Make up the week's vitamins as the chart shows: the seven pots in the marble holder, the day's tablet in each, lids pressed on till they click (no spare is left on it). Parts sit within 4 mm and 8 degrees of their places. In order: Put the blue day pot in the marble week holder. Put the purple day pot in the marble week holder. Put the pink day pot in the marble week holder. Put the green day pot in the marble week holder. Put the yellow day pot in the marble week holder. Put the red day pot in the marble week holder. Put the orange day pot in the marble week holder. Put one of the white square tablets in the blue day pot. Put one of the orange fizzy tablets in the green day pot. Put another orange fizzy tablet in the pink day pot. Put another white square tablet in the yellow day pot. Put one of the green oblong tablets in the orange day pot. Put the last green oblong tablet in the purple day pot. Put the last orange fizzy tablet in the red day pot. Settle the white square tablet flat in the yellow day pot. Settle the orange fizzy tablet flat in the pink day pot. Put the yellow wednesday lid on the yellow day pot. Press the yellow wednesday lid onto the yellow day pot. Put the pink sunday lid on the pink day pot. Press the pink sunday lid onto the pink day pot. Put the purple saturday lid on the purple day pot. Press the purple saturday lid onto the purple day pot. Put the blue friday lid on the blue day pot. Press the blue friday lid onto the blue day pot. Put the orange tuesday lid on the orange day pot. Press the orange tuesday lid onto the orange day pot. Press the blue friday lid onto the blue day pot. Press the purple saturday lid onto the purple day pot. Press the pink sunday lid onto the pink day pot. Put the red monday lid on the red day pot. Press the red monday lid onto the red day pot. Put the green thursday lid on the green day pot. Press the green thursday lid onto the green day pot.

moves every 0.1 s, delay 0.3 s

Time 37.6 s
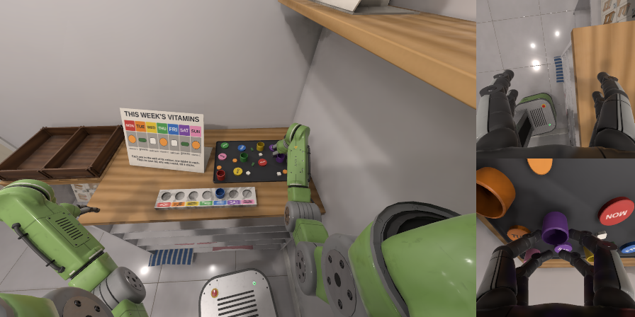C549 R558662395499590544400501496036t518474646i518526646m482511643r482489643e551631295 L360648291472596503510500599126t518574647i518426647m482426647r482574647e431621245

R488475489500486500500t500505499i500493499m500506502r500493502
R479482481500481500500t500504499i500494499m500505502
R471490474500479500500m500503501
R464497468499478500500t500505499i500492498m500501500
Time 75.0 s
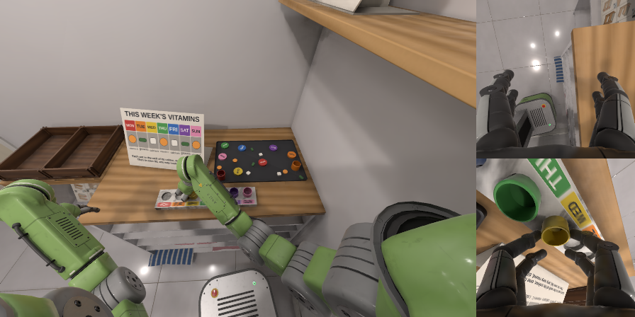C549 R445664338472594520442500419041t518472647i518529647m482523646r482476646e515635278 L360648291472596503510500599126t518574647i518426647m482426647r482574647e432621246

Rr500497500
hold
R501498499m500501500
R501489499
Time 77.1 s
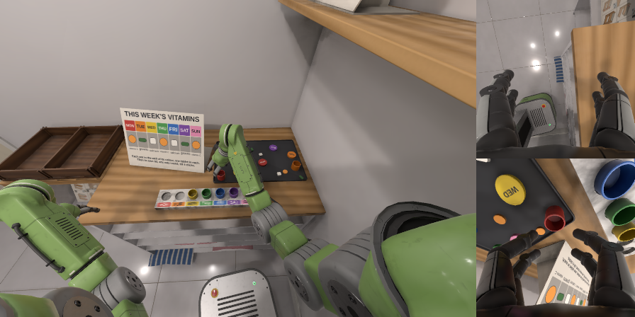C549 R477653364472594520442500418054t518465647i518535647m482535647r482465647e525630291 L360648291472596503510500599126t518574647i518426647m482426647r482574647e431621245

R499526505
R499525503
R499516501
R500507500
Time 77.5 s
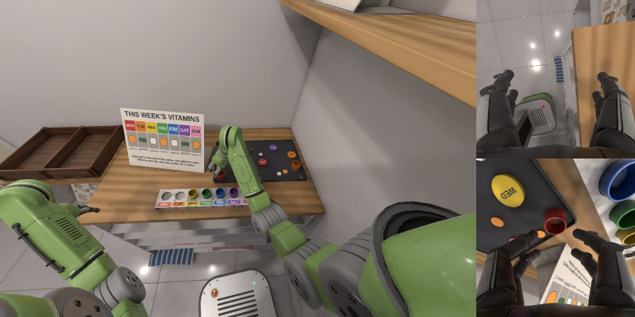C549 R477657365472594520442500419054t518465647i518535647m482535647r482465647e526631291 L360648291472596503510500599126t518574647i518426647m482426647r482574647e432621246

hold
R501500499
hold
hold
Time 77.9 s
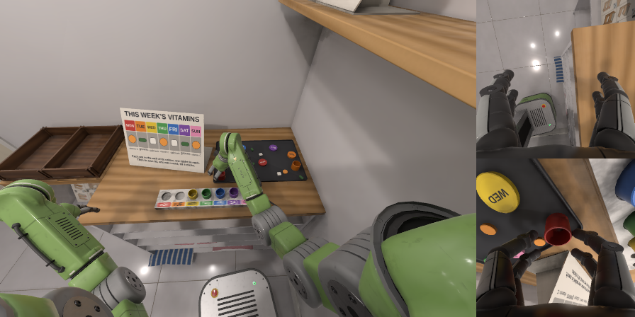C549 R476665366472594520442500419054t518465647i518535647m482535647r482465647e526633290 L360648291472596503510500599126t518574647i518426647m482426647r482574647e432621245

R500500497
R499499496
hold
R500499498
hold
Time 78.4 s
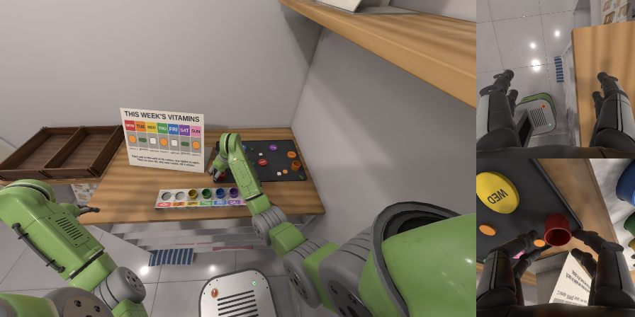C549 R476665366472594520442500419054t518465647i518535647m482535647r482465647e526633289 L360648291472596503510500599126t518574647i518426647m482426647r482574647e432621245

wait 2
Rt501506500i500494500m500494500r500506500
Rt501511500i500489500m500489500r500511500
Rt500504499i500495499m500495499r500505499
Rt500502500i500499500m500499500r500501500
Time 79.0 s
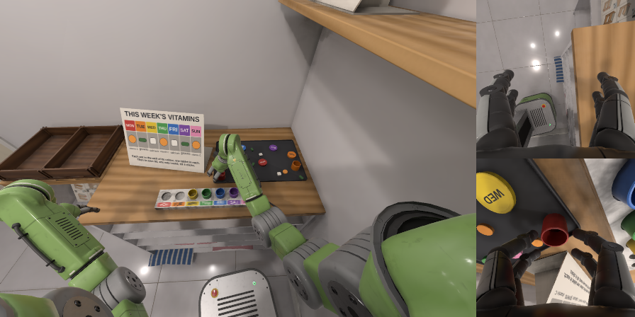C549 R475665366472594520442500419054t518465647i518535647m482535647r482465647e526634289 L360648291472596503510500599126t518574647i518426647m482426647r482574647e432621245

Rt500501500i500499500m500497500r500503500
Rt500506499i500493499m500494499r500506499
Rt500509497i500487497m500488497r500512497
Rt500512497i500484496m500486496r500514496
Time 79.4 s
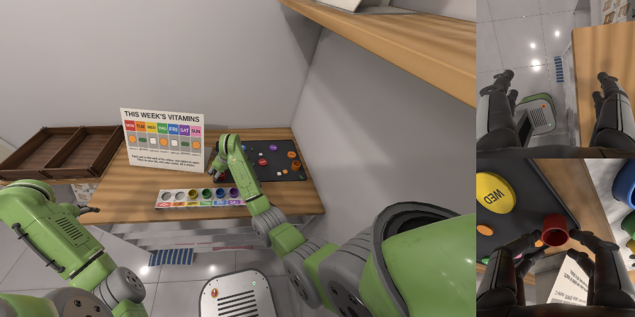C549 R475665366472594520442500419042t518471647i518529646m482528646r482472646e526634289 L360648291472596503510500599126t518574647i518426647m482426647r482574647e432621246

R501497499
R501493499t500512497i500483495m500492498r500507498
R502488499t500511497i500484496m500498500r500502500
R502483499t500508498i500487497m500502501r500498501
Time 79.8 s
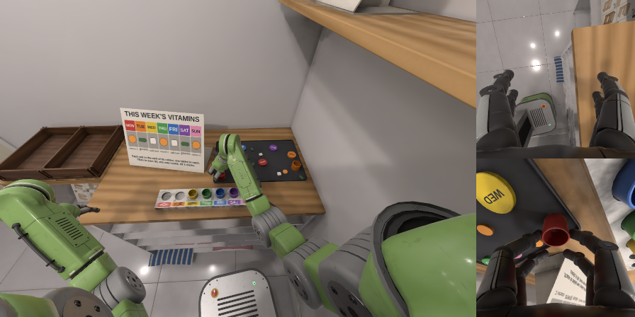C549 R475665366472594520442500419037t518474646i518527646m482518644r482482644e526634289 L360648291472596503510500599126t518574647i518426647m482426647r482574647e432621246

R501478499t500506499i500490498m500506502r500494502
R500473499t500505499i500492498m500507502r500493502
R494472497t500504499i500494499m500507502r500493502
R485473492500498500500m500505502
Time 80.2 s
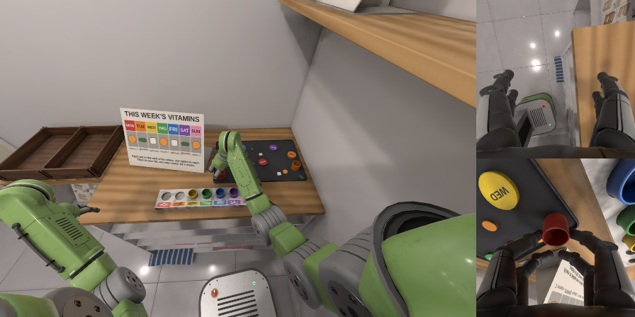C549 R476662365472594520442500419037t518475646i518527646m482511643r482488643e526632290 L360648291472596503510500599126t518574647i518426647m482426647r482574647e432621245

R473481486t500505499i500493499m500502501r500498501
R463491480500497500500t500507498i500490497m500498499r500502499
R456497477500497500500i500489497m500496498r500504499
R453499476500497500500m500497499r500503499
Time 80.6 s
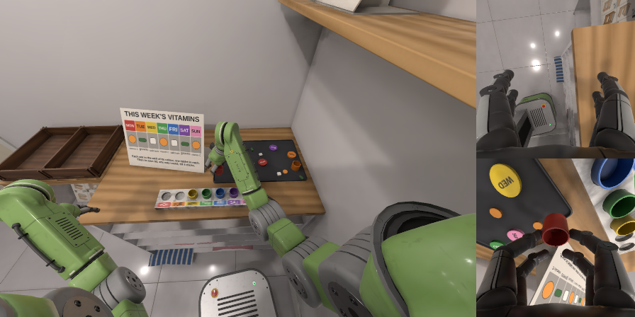C549 R472650364472594520443500418038t518474647i518528647m482519645r482480645e523628292 L360648291472596503510500599126t518574647i518426647m482426647r482574647e431621245

R453499476500497500500t500507498i500490498
R453499476500497501500
R453499476500497501500
R453499476500497501500
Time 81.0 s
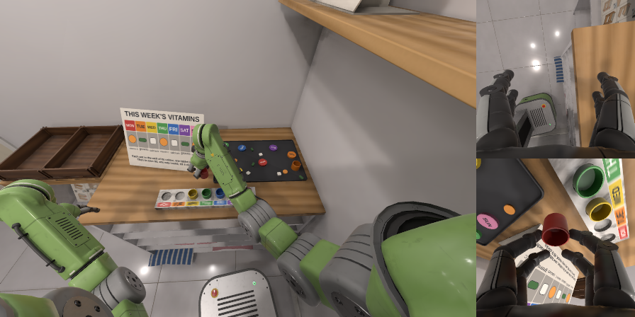C549 R455648356472594519446501416037t518474647i518527646m482517644r482483645e514626291 L360648291472596503510500599126t518574647i518426647m482426647r482574647e432621246

R455500476500498501500i500491498m500501500r500499500
R457502477500498501500
R462505480500497501500t500506498
R471509484
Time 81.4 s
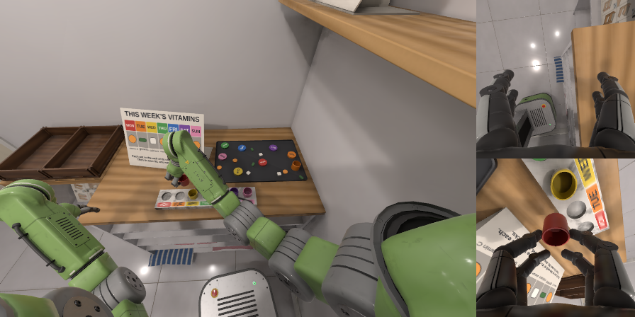C549 R434648346471594517450500414037t518474647i518527647m482517644r482483644e504622288 L360648291472596503510500599126t518574647i518426647m482426647r482574647e432621246

R481509489
R491505495500499501500t500508498i500488497m500498499r500503499
R497501498t500509498i500487497m500496499r500504499
R501501499i500486496r500504499
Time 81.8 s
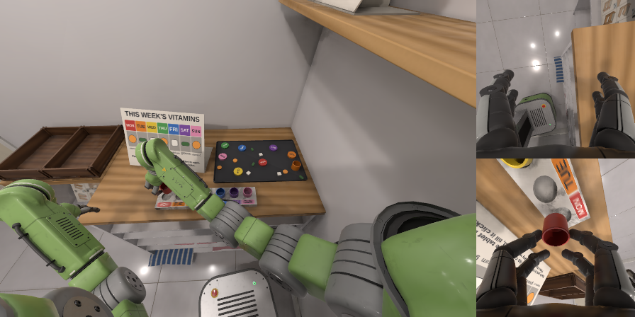C549 R418650338471594516452500412037t518474646i518527647m482518644r482482644e495619286 L360648291472596503510500599126t518574647i518426647m482426647r482574647e432621246

R501500499i500487497
R501500499t500508498i500488497m500501500r500500501
Rt500507499i500490498m500503501r500497501
Rt500505499i500492498m500504501r500496501
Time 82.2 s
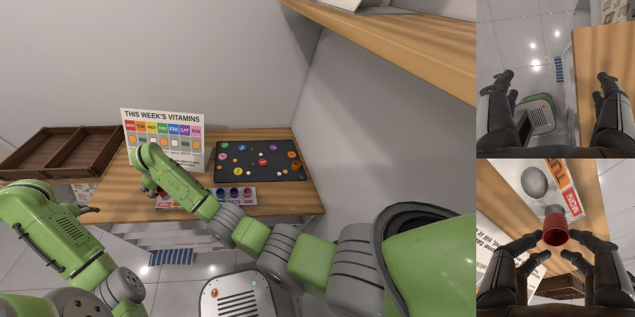C549 R415652336470594516453500412037t518474647i518527647m482515644r482485644e494618285 L360648291472596503510500599126t518574647i518426647m482426647r482574647e432621246

Ri500493499m500504502r500495501
Rt500504499i500494499m500504501r500496501
Rr500497501
hold
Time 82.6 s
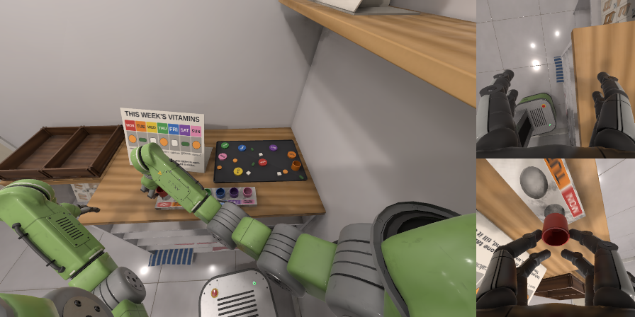C549 R415652336470594516453500412037t518474647i518527647m482517644r482483645e494619285 L360648291472596503510500599126t518574647i518426647m482426647r482574647e432621246

Rt500505499i500492498
Ri500491498m500498500r500502500
R502498499t500506498r500502499
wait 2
Rt500505499i500492498r500499500
R501501499t500506499i500491498r500500501
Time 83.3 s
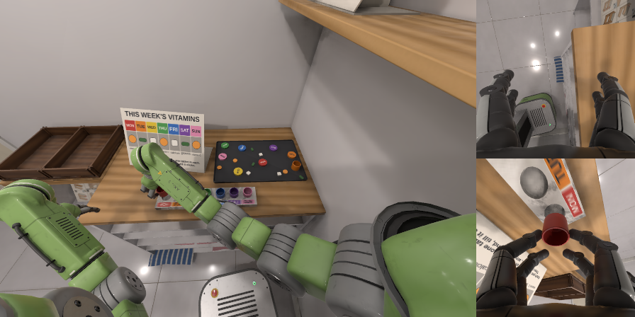C549 R415652336470594516453500412038t518474647i518527647m482519645r482481645e494619285 L360648291472596503510500599126t518574647i518426647m482426647r482574647e432621246

R501509500i500490498r500501500
R501518500
R501522500i500492498r500500499
R501520500t500505498i500493498m500502500r500498500
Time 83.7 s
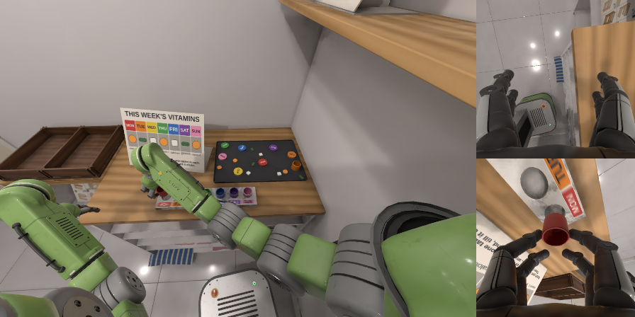C549 R415652336470594516453500412038t518474647i518527647m482518645r482481645e494619285 L360648291472596503510500599126t518574647i518426647m482426647r482574647e432621246

R501515499t500504499i500494499r500497501
R502511499m500502500
R501506499t500507499i500490498m500498500r500502500
Rt500509498i500488497m500495499r500505499
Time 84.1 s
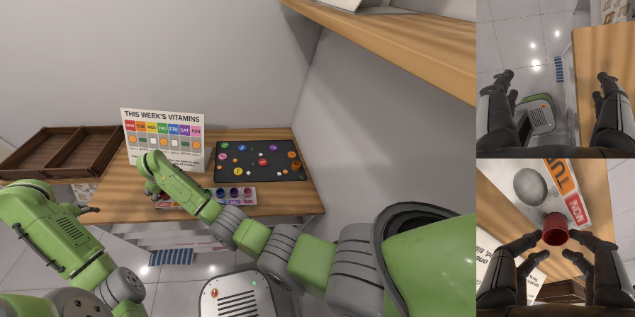C549 R415660337470594516453500412038t518474647i518527647m482518645r482482644e495621285 L360648291472596503510500599126t518574647i518426647m482426647r482574647e432621246

R501500499501500500500t500508498
Rt500507498i500490497m500499499r500501499
Rt500505498i500492498m500503500r500498500
Rt500504499i500494499m500505501r500495501
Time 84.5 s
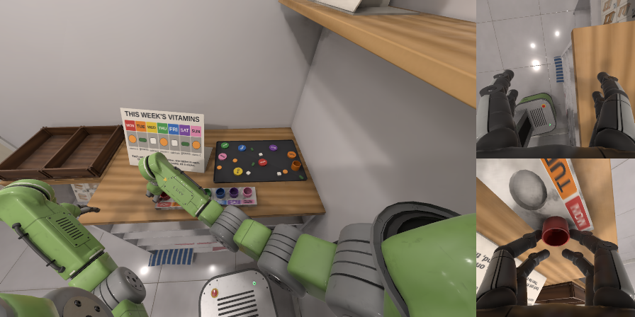C549 R415663337470594516453500412037t518474647i518527647m482517645r482483645e496622285 L360648291472596503510500599126t518574647i518426647m482426647r482574647e432621246

Rt500503499i500496499m500503501r500497501
Rt500501500i500498500m500499500r500501500
Rt500500501i500501500m500497499
Rt500499500i500501500m500498499r500501499
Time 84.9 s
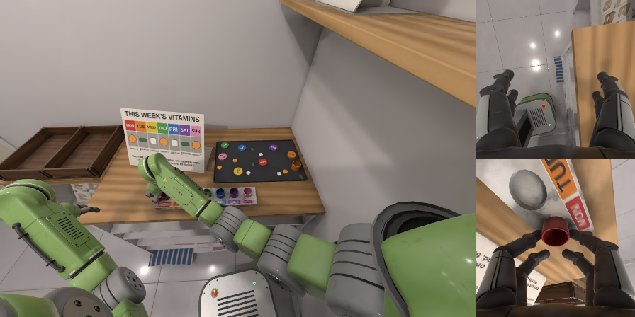C549 R415663337470594516453500412038t518474647i518527646m482519645r482481645e496622284 L360648291472596503510500599126t518574647i518426647m482426647r482574647e432621246

Rt500498500i500502500m500501500r500499500
Rt500498499i500502500m500503500r500498500
Rt500495500i500505500m500508501r500492501
Rt500493500i500508500m500514502r500486502
Rt500495500i500505500m500513502r500487502
Ri500502500m500510501r500490501
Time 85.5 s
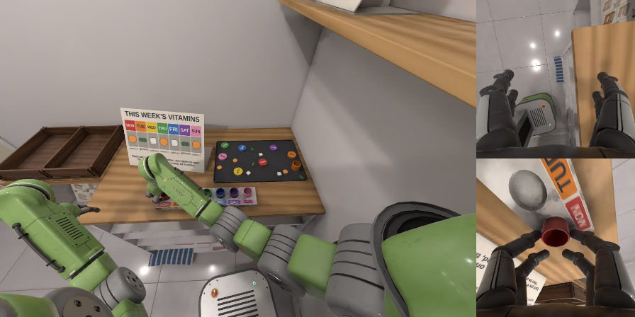C549 R415664337470594516453500412043t518471647i518530647m482519644r482481645e496622284 L360648291472596503510500599126t518574647i518426647m482426647r482574647e432621246

hold
hold
R501498499
R502488499m500501500
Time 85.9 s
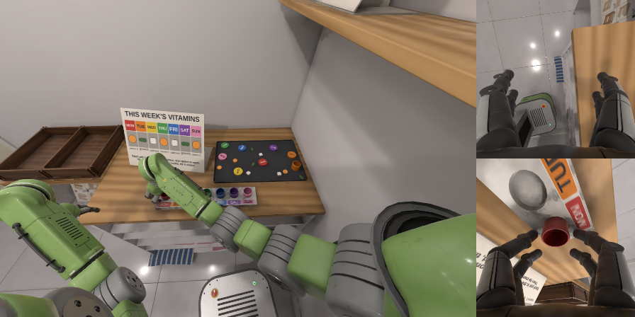C549 R415664337470594516453500412054t518465647i518535647m482533646r482467647e496623284 L360648291472596503510500599126t518574647i518426647m482426647r482574647e432621246

R503477500500501500500
R509467502500505500500
R518465504500509500500
R533476509500513500500
R546490512499516500500
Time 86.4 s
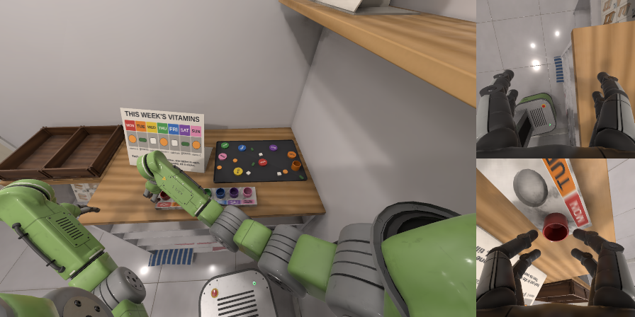C549 R415659337470594517453500412054t518465647i518535647m482535646r482466647e496621284 L360648291472596503510500599126t518574647i518426647m482426647r482574647e432621246

R553498515499518500500
R554500515500519499500
R553501515500518499500
R553500514500518499500
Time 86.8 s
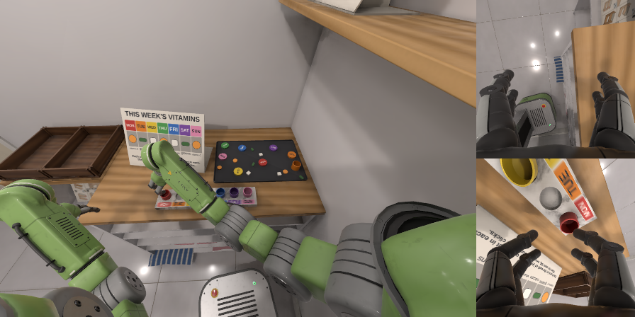C549 R427649340473594522438500421054t518465647i518535647m482535646r482466647e501623285 L360648291473596503510500599126t518574647i518426647m482426647r482574647e432621246

R553500514500518499500
R554500514499518499500
R554501515499518499500
R554500515500518499500
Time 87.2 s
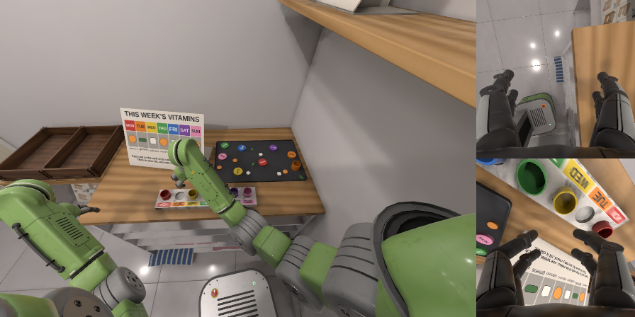C549 R449649347479594528420500440054t518465647i518535647m482535646r482465647e511629283 L360648291472596503510500599126t518574647i518426647m482426647r482574647e432621246

R554500514500519499500
R553500513500519499500
R553500514500518499500
R554501514500518499500
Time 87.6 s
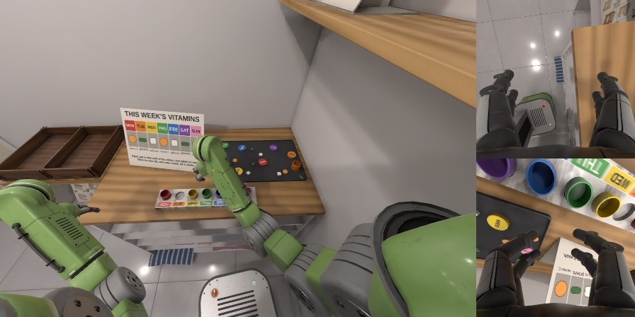C549 R471649353486594532407500462054t518465647i518535647m482535646r482465647e520632283 L360648291472596503510500599126t518574647i518426647m482426647r482574647e432621246

R554501514500518499500e517498500 Le500501500
R554500513500518499500
R554500513500518499500
R553500513500518500500
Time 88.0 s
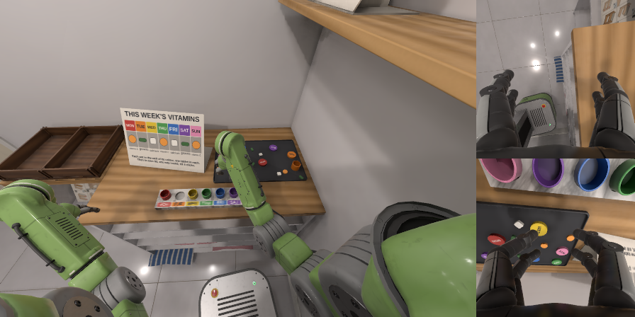C549 R493649359495594534401500488054t518465647i518535647m482535646r482465647e528634282 L360648291472596503510500599126t518574647i518426647m482426647r482574647e432621246

R553500513500518500500
R553500513500518499500
R553500512500518499500
R552499512500518499500
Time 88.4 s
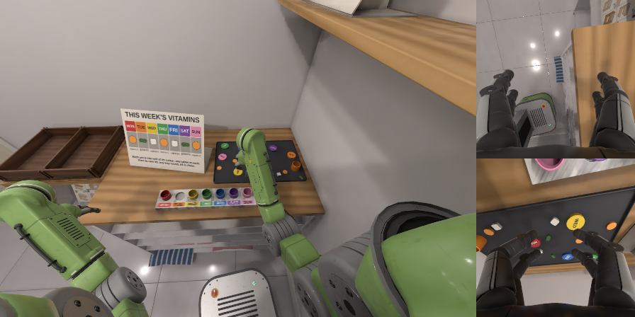C549 R515650365504594534401500513054t518465647i518535647m482535646r482465647e534634283 L360649291472596503510500599126t518574647i518426647m482426647r482574647e431622246

R552499512500518500500
R553499512500518500500
R553499512500518499500
R552499512501518499500
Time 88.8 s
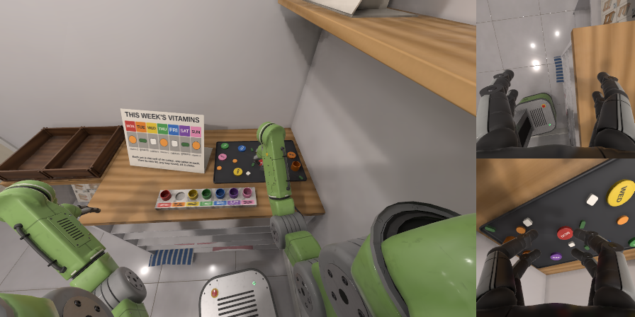C549 R538650371513594531408500539054t518465647i518535647m482535646r482465647e540633287 L360649291472596503510500599126t518574647i518426647m482426647r482574647e431622246

R551502512501517499500
R548505511500516499500
R539507508500514500500
R529507506501511500500
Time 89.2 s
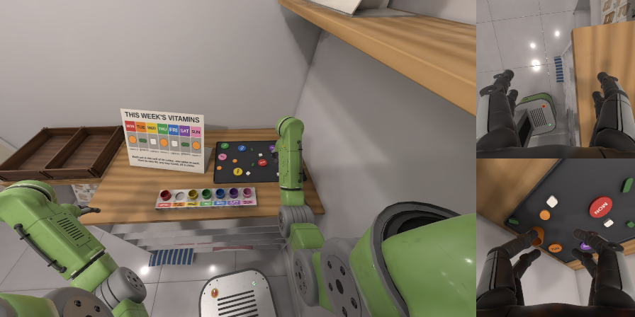C549 R560651376521594527421500561054t518465647i518535647m482535646r482465647e546631293 L360649291472596503510500599126t518574647i518426647m482426647r482574647e431622246

R517505503501506499500
hold
hold
hold
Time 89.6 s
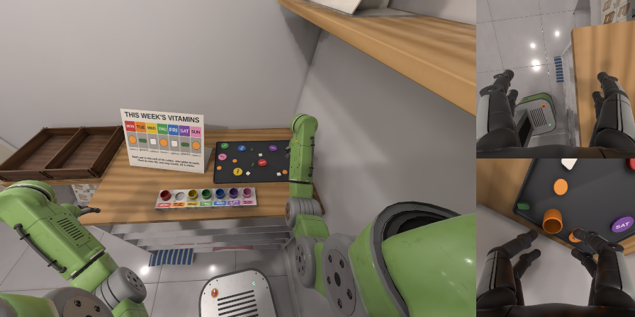C549 R576653379525594522434500575054t518465647i518535647m482535646r482465647e552630298 L360649291472596503510500599126t518574647i518426647m482426647r482574647e431622245

R500499499
hold
hold
hold
